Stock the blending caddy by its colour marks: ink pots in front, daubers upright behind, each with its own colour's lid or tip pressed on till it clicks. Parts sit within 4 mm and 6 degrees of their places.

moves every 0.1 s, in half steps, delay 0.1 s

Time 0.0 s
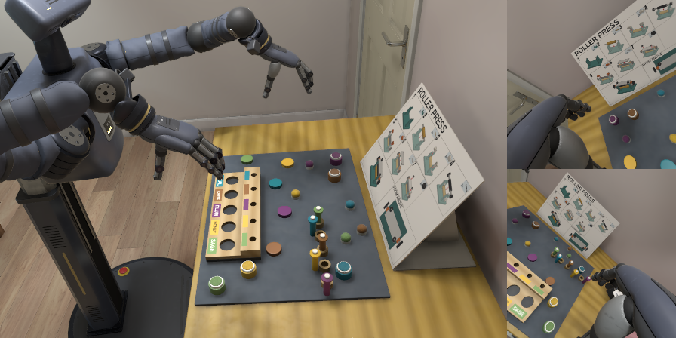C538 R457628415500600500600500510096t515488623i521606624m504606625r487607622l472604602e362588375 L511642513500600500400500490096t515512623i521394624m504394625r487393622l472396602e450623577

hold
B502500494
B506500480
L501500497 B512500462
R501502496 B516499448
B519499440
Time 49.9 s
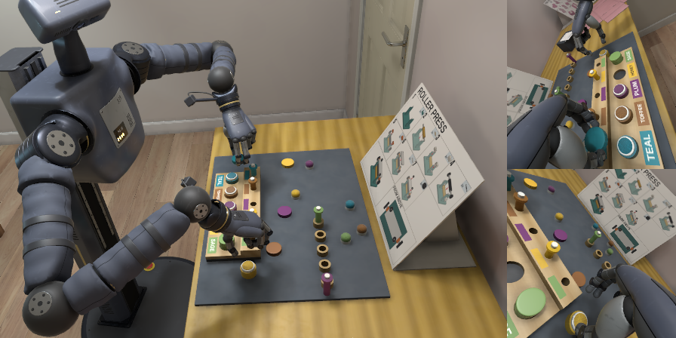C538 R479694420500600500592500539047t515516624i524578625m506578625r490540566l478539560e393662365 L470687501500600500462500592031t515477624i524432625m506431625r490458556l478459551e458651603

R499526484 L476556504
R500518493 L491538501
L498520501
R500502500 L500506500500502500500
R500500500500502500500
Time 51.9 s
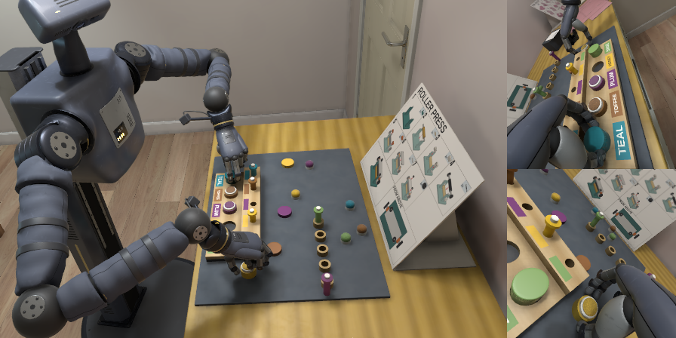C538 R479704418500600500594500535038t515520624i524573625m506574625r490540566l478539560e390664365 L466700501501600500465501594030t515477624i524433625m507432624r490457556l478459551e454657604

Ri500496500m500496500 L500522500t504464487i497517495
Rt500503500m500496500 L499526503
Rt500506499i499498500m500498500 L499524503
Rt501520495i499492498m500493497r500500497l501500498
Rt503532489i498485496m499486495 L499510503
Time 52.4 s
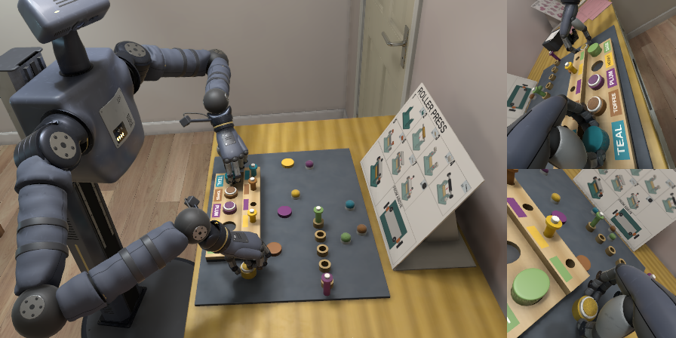C538 R479704418500600500594500535032t515524624i524570625m506571625r490540565l479539559e390664365 L466701500501600499465501594030t515477624i524433625m507432624r490457556l478459551e454658604

Rt503533488i498483495m499484494r500500497l501500497 L499502503
Rt504534487i498481494m499482493r500500497l501500497
Rt503533488m500483494r500500497 L498504501
Rt503530489i498483495m500485494r500500497l500500498 L498504501501500502500
Rt502526492i498486497m500488496r500500497l500500498
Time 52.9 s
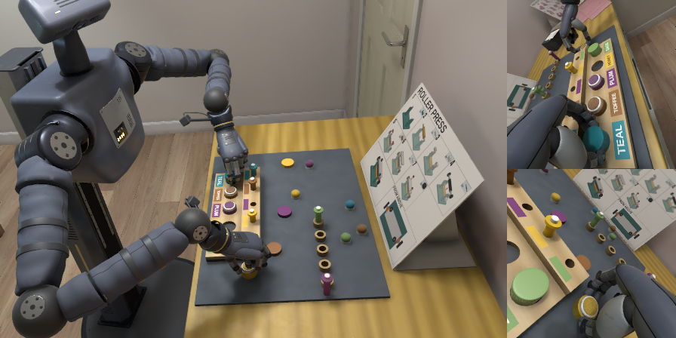C538 R479704418500600500594500535030t515525624i525569625m506570625r490540561l479539555e390664365 L466700501500600500465500594030t515477624i524432625m507431625r490457556l478459551e454657604

Rt502521494i498489498m500490497l500500498
Rt501518496i498491498m500492498r500501497l500501498 Lt503473491i498513496m499513495
R500496500t502518495i498490497m500491497l500501498 L500502500t501490498i499504499m500505499
R500492500 Lt500501500i500499500m500499500
R500480500t502519495r499501499l500501499 Lt500502500i500498500m501498500
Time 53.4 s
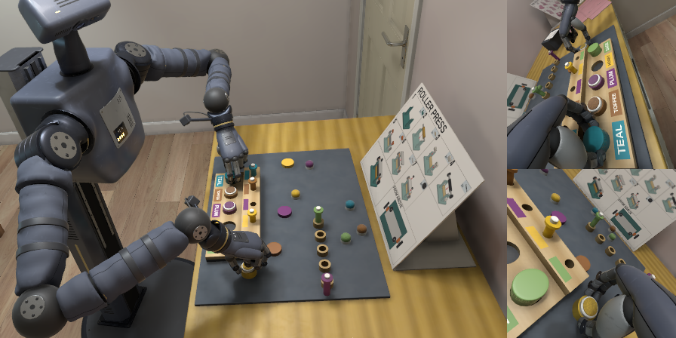C538 R479704418500600500594500535030t515524624i524570625m506570625r490541557l479540552e390663365 L466700501500600500465500594033t515479624i524431625m506431625r490457556l478459551e454657603

R499470503500498500500 L500500500t500503500i500497500m500497500
R497460507500496500500 L498498501t500503500i500496500m500496500
R495452511500492500500t501519495i499490498r500502499l500501499 L500496500t500504500i500494500m500494500r500500503l500500503
R493448519500486500500 L500488500t500502500i500496500m500496500r500501504l500501503
R488452529500482500500 L500474500r500502507l501502506
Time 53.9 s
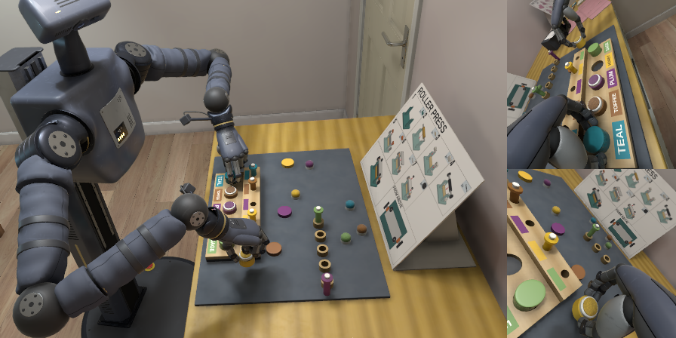C538 R478692421500600500591500541030t515524624i524570625m506570625r490543556l478542551e393660364 L466699501500600500465500594044t515483624i524425625m507424625r490458558l478459553e455657603

R487462535500478500500 L508454497500498500500t500499500r500501504l500501503e517474496
R487470535500478500500 L520440494500494500500r500500504
R487478535500478500500 L547442481500484500500r500500502l500500502
R487484535500478500500 L574456471500476500500r500500502
R489488534500478500500 L590474465500474500500r500500502
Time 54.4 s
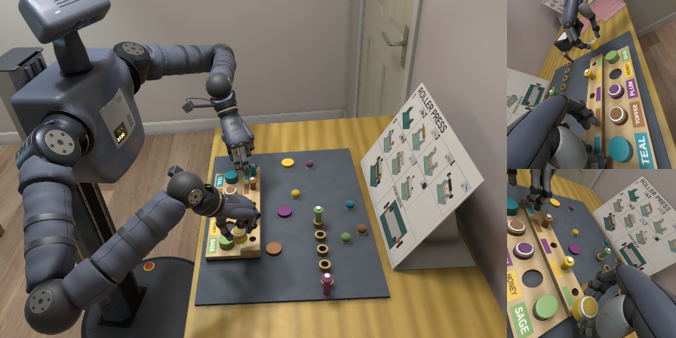C538 R474684430500600500581500559030t515524624i524570625m506570625r490543556l478542550e398660365 L476686497500600500455500589043t515482624i524425625m507424625r490459564l478460558e462651598

R489490534501476502500 L596488463500472500500l501500501
R487494535501476502500 L596496463500470500500r500501501l501500501
R487498535500478500500 L594502465500470500500e531498446
R486502533500478500500 L596508463499470498500l500501501e529496442
R486504533500478500500 L596514463499470498500
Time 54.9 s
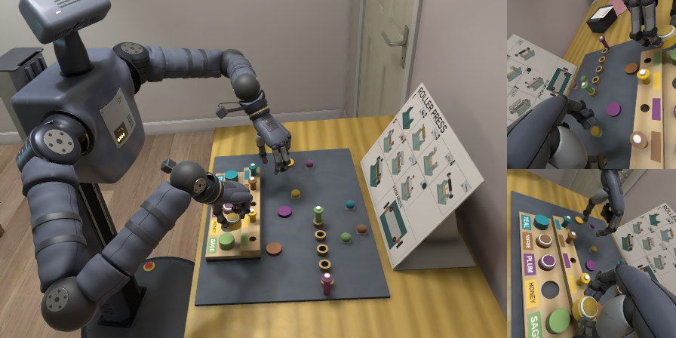C538 R471683440500600500566500575030t515524624i524570625m506570625r490543556l478542550e404662368 L502685487499600500432499573043t515482624i524425625m507424625r490460566l479461559e471651583

R487510535500478500500 L594518465501472497500
R487514535500478500500 L594520465501472497500
R487522535500478500500 L593522463499470498500
R486528533503478501500 L593524463499470498500
R488538529503480501500 L592528466501472497500
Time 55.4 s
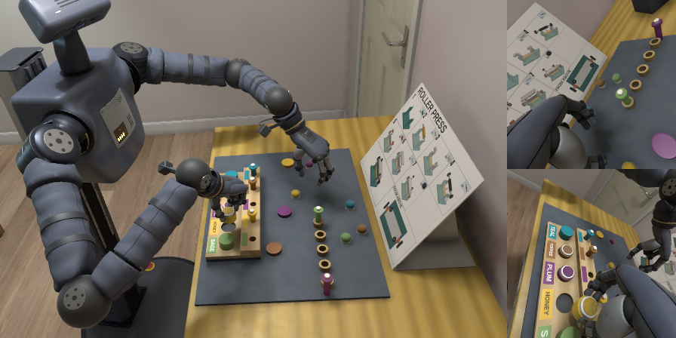C538 R467688449500600500549500587030t515524624i524570625m506570625r490543556l478542550e408667371 L528690477499600500415499552043t515482624i524425625m507424625r490460566l479461559e477652563

R491542523500486500500 L591532467501474497500
R494538513500492500500 L578534470501476497500e506494422
R497532507500496500500 L565534474501480497500
R498522504 L542530484501486497500
R499514503 L522524493
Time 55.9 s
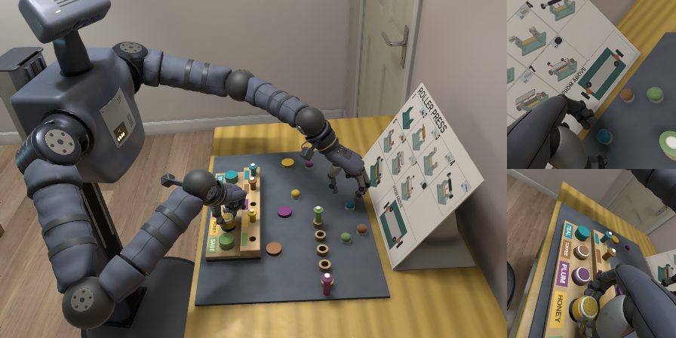C538 R466698453500600500542500591030t515524624i524570625m506570625r490543556l478542550e407671373 L547698469499600500406499534043t515482624i524425625m507424625r490460566l479461559e478652544

L509514499499498498500
hold
hold
R499498498500498500500
hold
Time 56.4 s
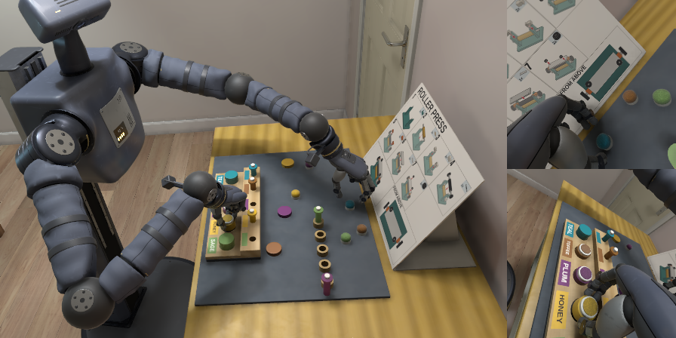C538 R466698453500600500541500591030t515524624i524570625m506570625r490543556l478542550e406671374 L548700469500600500406500533043t515482624i524425625m507424625r490460566l479461559e477652543

R500500500
Lt500496500i500503500m500504500
R501502502 L499502498i500501500m500501500
L498506497t501490499i499504500m500504499r500499498l500499498
R498504501 L497510499t500499500i499500500m500501500r500499500l500499500
R498506501 L498510501t501493499i500504500m500505500r500500499l500500499
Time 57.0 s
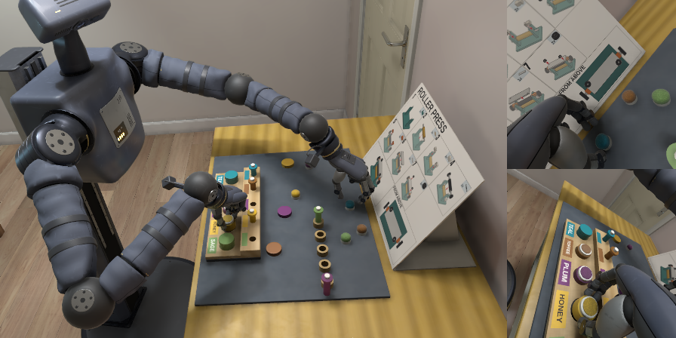C538 R466699453500600500541500591030t515524624i524570625m506570625r490543556l478542550e406671374 L548701469500600500406500533034t515476624i523427625m507427625r490460565l478461558e477653542

R500506500 L500510500t500503501i501501501m500501501r500500501l501500501
R500506500 L499510498t500495500i500502500m500502500
R500506500 L499510498t499504500i500499500m500499500r500500501
R500506500 L500510500t500503500
R498506501 L500512500i500499500
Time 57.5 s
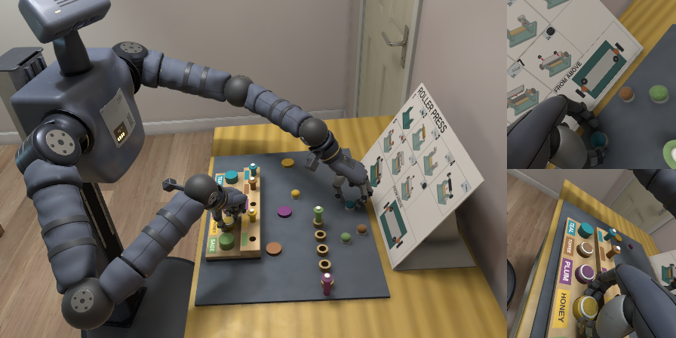C538 R466700453500600500541500591030t515524624i524570625m506570625r490543556l478542550e406672374 L548704469500600500406500533031t515475624i524429625m507429625r490459566l479461559e477654542

R498506501 L500510500
R500508500 L500508500
hold
hold
hold
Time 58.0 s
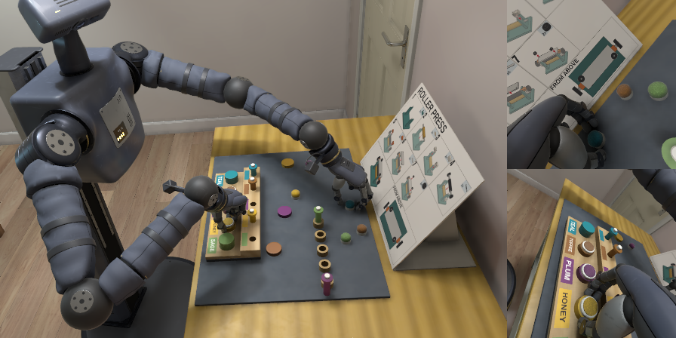C538 R466701453500600500541500591030t515524624i524569625m506570625r490543556l478542550e406672374 L548706469500600500406500533034t515478624i524428625m507429625r490460566l479461559e476655542

Rt501510498i499495499m500496499 Lt500495500i500505500m500505500
R500502500t500501500i500500501m500499500
Rt500499500i500502500m500501500 Lt500495500i500505500m500505500
R500502500t500497500i500503500m500503500 Lt500496500i500505500m500505500
Rt500497500i500504500m500504500 Lt500496500i500505500m500505500
Rt500497500i500503500 Lt500496500i500505500m500505500
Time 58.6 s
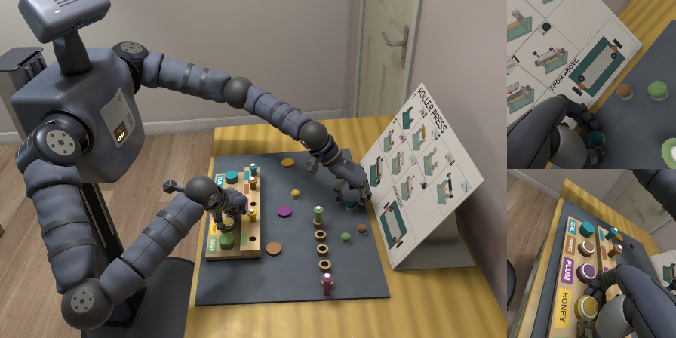C538 R466702453500600500541500591036t515521624i524572626m506572625r490543556l478542550e406672374 L548706469500600500406500533022t515472624i524435625m507435625r490460566l479461559e476655542

R500498500i500503500m500501500 Lt499501500i500505500m500499500
L498498501t500493498i500503499m500503499r500500499
Rt500499500r500498502l500499502 L497490502t501485496i499505498m499506497r500500497l500500498
R500498500m500501500r500499503l500499503 L490478507t502484496
R500490500r500498506l501498506 L471466514500504500500t502486496i499505498r500500497l500500497
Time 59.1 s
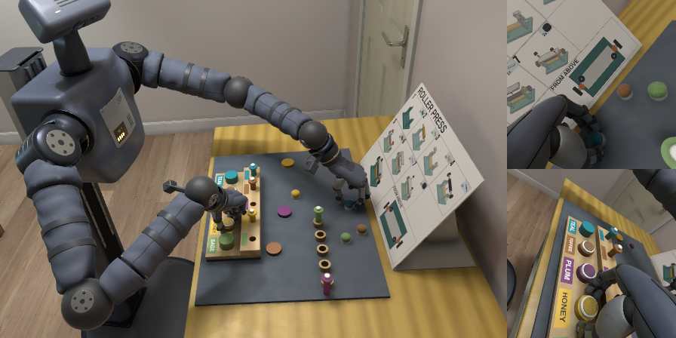C538 R466701453500600500541500591041t515519624i524575626m506574625r490542557l478541551e406672374 L547705469500600500406500533018t515470624i524438625m506437625r490460564l479461558e477655543

R500478500r500499504l501499503 L450458526500508500500i499507498m500507497r500500497
R506458501500504500500 L430454536500510500500t501486496i499508498m500508497r500500497l501499498e502492580
R518440502500506500500r500500502l500500502 L419454541500512500500t501484495i499509497m500509497r500500497l501499498
R544436502500512500500 L413458543501514502500t501482494i498510497m500510496r500500497l500499498
R568440501500520500500r500500502 L412462544499514503500t502481494l500500498
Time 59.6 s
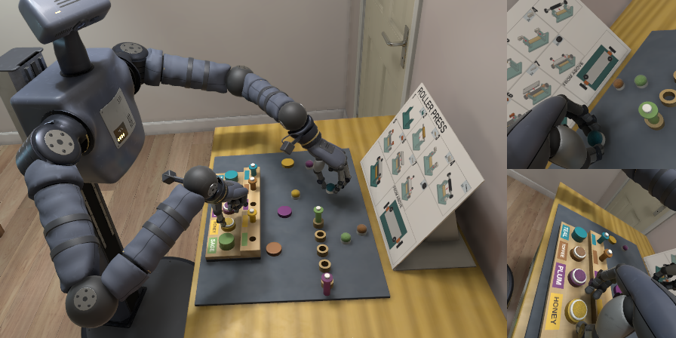C538 R469691453500600500544500590042t515518624i524575626m506575625r490541562l478540556e413669375 L531693477501600500409501541017t515470624i524438625m506437625r490460560l479460555e476653564

R583452503500524500500r500500502l500500502 L410468545499514503500r500499497l500500498
R590464503500526500500r500500502 L410470545501514502500l500499498e483488569
R593476503499528498500 L408470546501516502500
R595484502499530498500r500499501l501500501 L408474546501516502500
R597492501499530498500r500499501 L405482545501514502500r499499499l500499499
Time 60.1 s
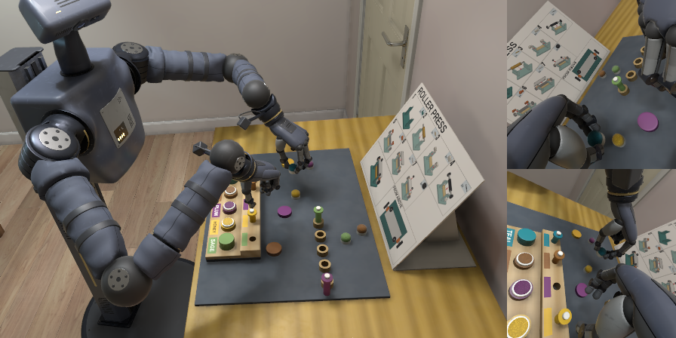C538 R493681454500600500564500577042t515518624i524575626m506575625r490541565l478540559e429665384 L506684490501600500415501553017t515470624i524438625m507437625r491459557l479459552e471651583

R599500502499530498500l501499501 L407488544499514503500
R598512503499530498500 L417500541499514503500
R593522503499528498500 L429514535501512502500
R579532500501522497500 L455522522e479502530
R559540499501518497500 L479522509
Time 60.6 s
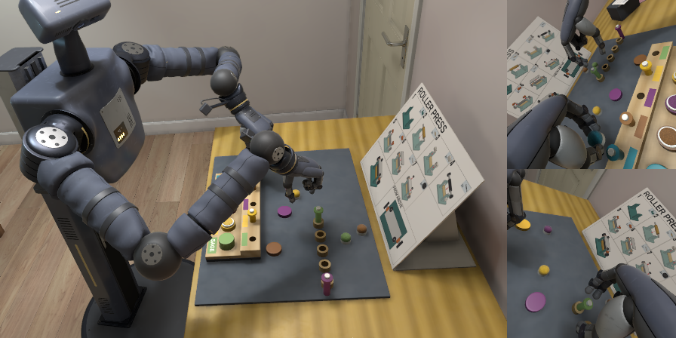C538 R519683454499600500582501557042t515518624i524575626m506575625r490540566l479539560e441663396 L484684500501600500422501563017t516470624i524438625m507437625r490458556l478458551e463652596

R535538499 L494514502501502502500
R513528498499504498500
R502514499
hold
hold
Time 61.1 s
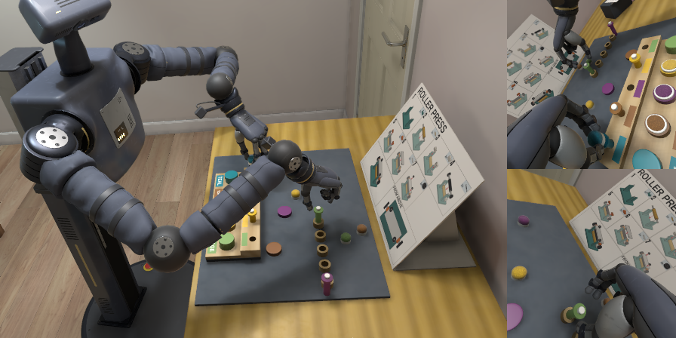C538 R525690454500600500586500551042t515518624i524575626m506575625r490540566l479539560e441665399 L483686501500600500423500563017t516470624i524438625m507437625r490458556l478458551e463652597

hold
R500506500t500503500i499498500m500499500 L501502497t503472489i498514495m499514494r500499500
R497512499t501513498i499493499m500494499r500500498l500501498 L501504497t503470487i498516494m499515493
R497520499t500503500i500498500m500499500r500501500l500500499 L499508498t503469487m499516493
R498526501t501514497i499492498m500493498r500501498l500500498 L500510500i497516494
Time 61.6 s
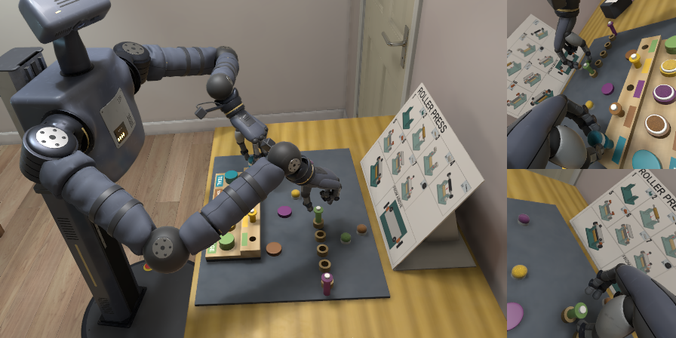C538 R525691454500600500586500551031t516525624i523571625m506572625r490540565l479539559e441666399 L483687501500600500423500563016t516469624i524438625m506437625r490457556l478458551e463653596

R500522500t499495501i500501500m500500501r500500501l500500501 L500512500
R500514500 L500514500
R500508500
L500510500
hold
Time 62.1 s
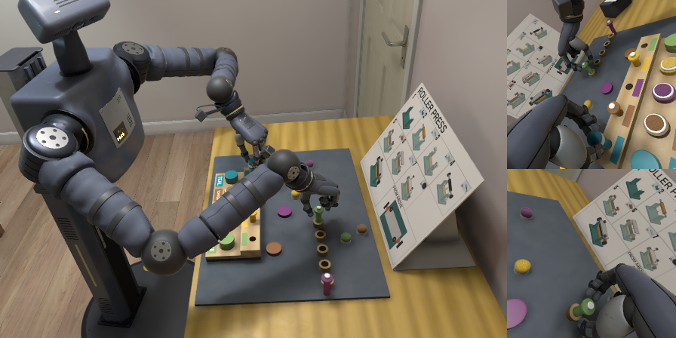C538 R525696454500600500586500551034t515522624i523571625m506571625r490540566l479539559e440668399 L483688500501600500423501563016t515469624i524438625m506437625r490457556l478458551e462654596

hold
hold
hold
hold
hold
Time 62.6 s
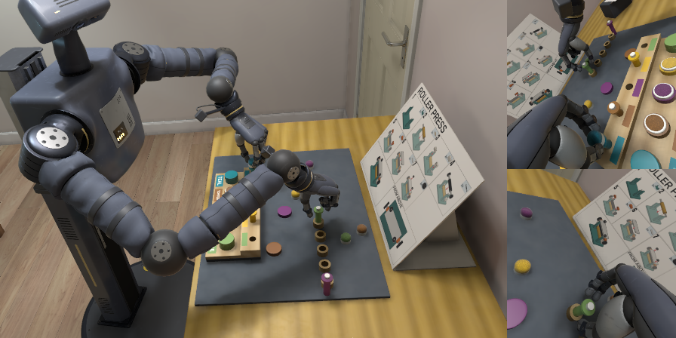C538 R525696454500600500586500551035t514522624i523572625m506572625r490540566l479539560e440668399 L483688500501600500423501563016t515469624i524438625m506438625r490457556l478458551e462654596

hold
Rt501506500i500496500m500495500 L501514502t504468486i497517493m499517492
L501520502t504466485i497518493
Ri500496500m500494500 L499524503
Rt500504500i500496500m500495500 L501524502
Rt500504500i500496500 L501526502t504465484m499517492
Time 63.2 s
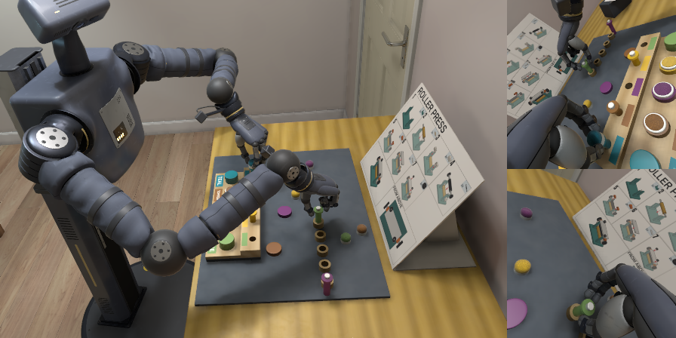C538 R524696454501600500586500551024t515527624i523567625m506566626r490540566l479539560e440668399 L483689500501600499423501564016t515469624i524439625m506438625r490457556l478458551e462654597

Rt500501500i500499500m500499500
Rt501511497i500496499m500494497r500500499l500500499 L501516504
Rt502521493i499492497m500489495r500500497l501500497 L501506504
Rt502522492i499491497m499488495 L501506502
Rt501522492i499490497m499488495r500500497
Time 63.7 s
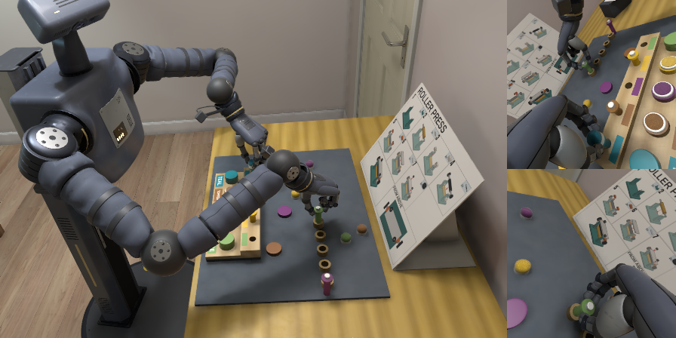C538 R525696454500600500586500551017t516531624i524564625m506563625r490540564l479539558e440668399 L483689501500600500423500564015t515469624i524439625m504438624r490457556l478458551e462654597

Rm499487495r500500497l501500498
Rt501522492i498489497l500500498
Rt501521492i498490497m500488495r500500497l500500498 Lt503473490i497513496m501513495
R501496502t501519493i498491497m500489495r500500497l500500498 L501506502t501491498i499505499m500505499
R501488502t501518494m500490496l500501498 L501504502t500501500i500499500m500499500
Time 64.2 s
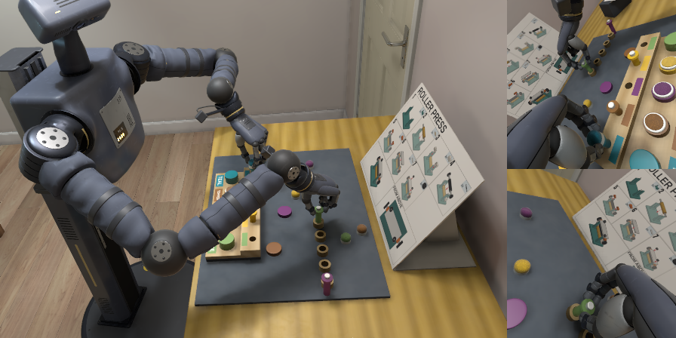C538 R525696454500600500586500551016t516532624i524564625m505563625r490540560l479539555e440668399 L483689501500600500423500564016t515469624i524438625m505438625r490457556l478458551e462654597

R502474499i499492498r500501498l500501498 Lt500502500i500498500m499498500
R499462498t500517494l500501498 Lt500502500i500497500m500497500
R491452497500498500500r500501498 L500500500t500503500i500496500m500496500
R477448491500496500500 L500494500t500512500i500488500m500488500r500500503l501502503
R457458483500490500500 L499486498t500513500i500487500m501488500r500501504l500501503
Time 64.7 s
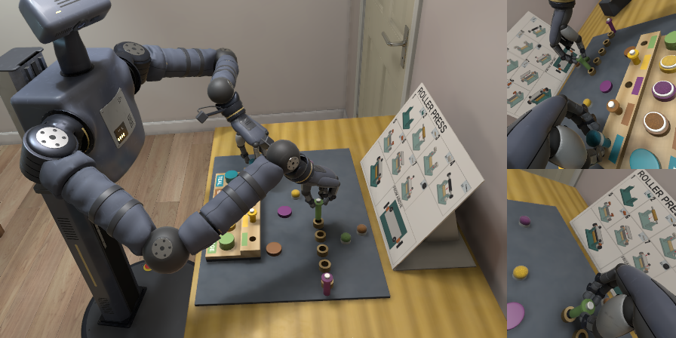C538 R523686454500600500585500552017t515531624i524564625m505563625r491541557l478541552e441664397 L483689501500600500423500563025t515473624i524434625m504433625r490457556l478458551e462654596

R441472476501486502500r499502499l500501499e470492455 L499476496t500509500r500502507l500501504
R434484472501484502500 L509458485l500501502
R431488471500484500500 L520448468500502500500m501499500r500500503l501503504
R431494471500484500500 L535466444500504500500r500500502l501502503
R431498471499484503500 L546492424500506500500r500500502l501500504
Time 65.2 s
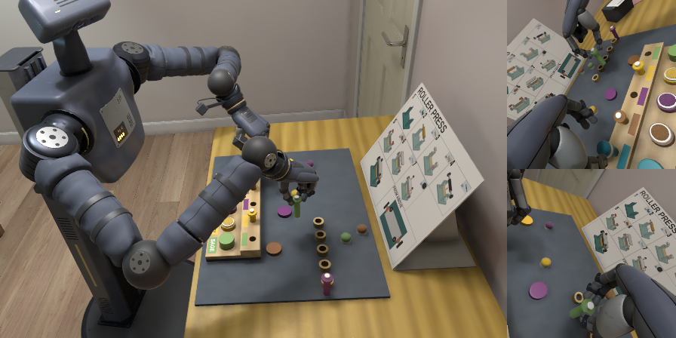C538 R507680447501600500578499563017t515531624i524564625m505563625r490543556l478542551e430663384 L486680496500600500423500564047t515484624i524422625m506422625r490459563l479461557e468651588

R433502470499484503500 L552520418500506500500l500500502e534506425
R433506470501484502500 L551540421500506500500r500501501l500500501
R435508474501484502500 L545554427500506500500r500501501
R440514477501486502500 L541564435499506498500
R452518481500488500500 L532568450
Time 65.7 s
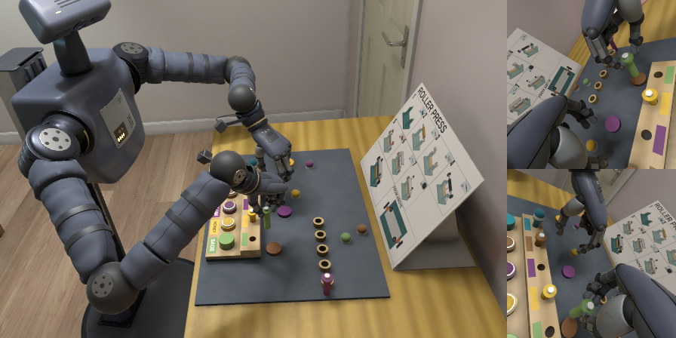C538 R488681439500600500568500574017t515531624i524564625m505563625r490543556l478542551e415664374 L499689474499600501427499569047t515484624i524422625m506422625r490460566l479461559e475655569

R465520487498492501500 L523566466499502498500
R480518492 L514550481
R492514496501498502500 L506534494
L502516499
hold
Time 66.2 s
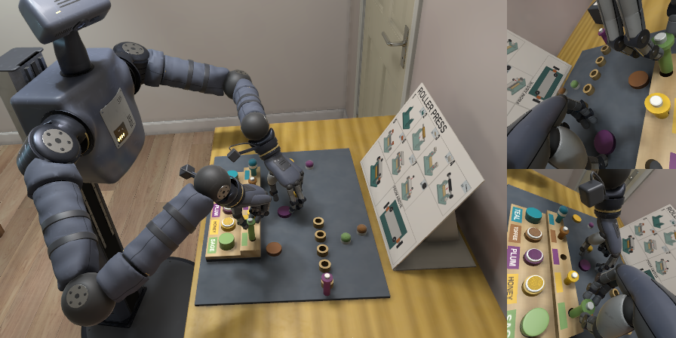C538 R482686436500600500564500577017t515531624i524564625m505563625r490543556l478542551e409664371 L504702468499600500428499570047t515484624i524422625m506422625r490460566l479461559e473661564

hold
L498500501
hold
R501502502502500499500 L498502501
R501504502503500498500 L497502499
R500508500503500498500 L497504499
R500510500t501517495i498491497m501491496 L497506499
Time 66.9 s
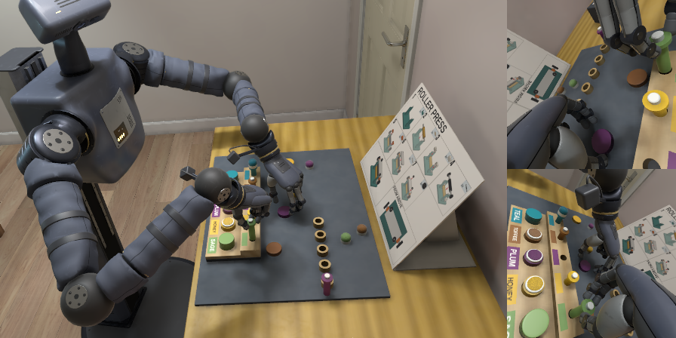C538 R482686437501600502564498577017t515531624i524564625m505563625r490543556l478542551e408665371 L503702468500600500428500570047t515484624i524422625m506422625r490460566l479461559e473661564

R500510500 L499510498
R500510500 L500512500
R500510500 L500512500
R500510500 L500510500
R498510501 L500510500
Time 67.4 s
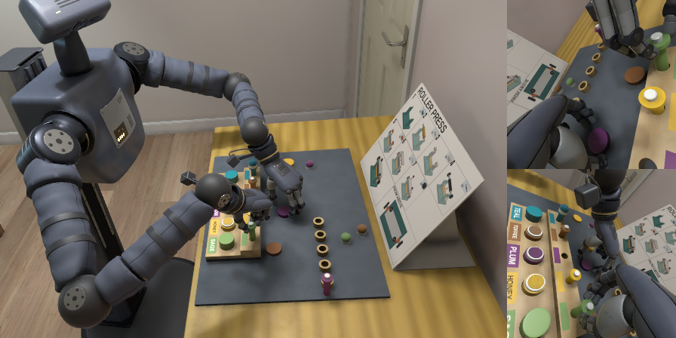C538 R482689437501600502564498577017t515530624i523563625m507563625r490543556l478542551e407666371 L503705467500600500428500570047t515484624i524422625m506422625r490460566l479461559e473663564

R498510501 L500510500
R500510500 L500508500
R500510500
R500510500 L498502501
R500512500
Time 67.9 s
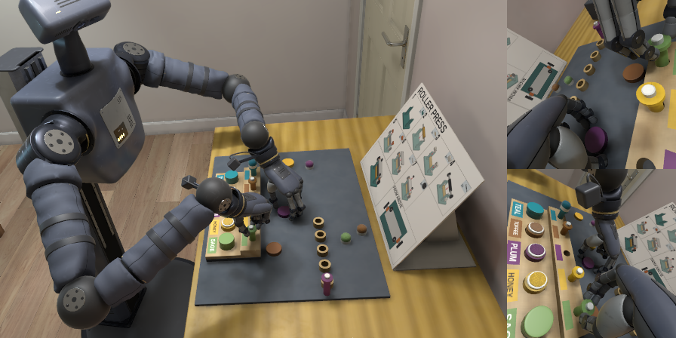C538 R482692437501600502564498577017t515530624i523563625m507563625r490543556l478542551e406667371 L503707467500600500428500570047t515484624i524422625m506422625r490460566l479461559e472663564

R500510500
hold
hold
R500504500t501515495i499494498m500493497 Lt500497500i500504500m500503500
R500502500t500506498i500498499m500497499 Lt500488500i500512500m500511500
Rt500499500i500501500m500501500 Lm500512500
